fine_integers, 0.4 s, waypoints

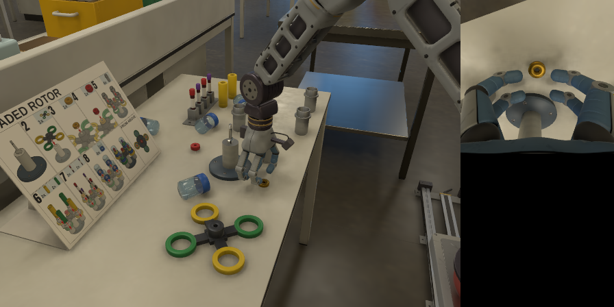R 784 -271 19, 0 0 -100, 26 97 0, 40, tips 18 -28 131, 18 28 131, -18 28 131, -18 -28 131. Base. Camera 595 547 601, 26 -81 -52, -95 -31 0
78431,-27101,1927,-4048,-31123,-29,4002,1842,-2833,13116,1842,2769,13085,-1842,2770,13086,-1842,-2762,13078,0,0,0

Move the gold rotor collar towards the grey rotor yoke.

78475,-26973,-632,-4035,-31122,-28,4043,1842,-2839,13115,1842,2823,13065,-1842,2825,13065,-1842,-2816,13057,0,0,0
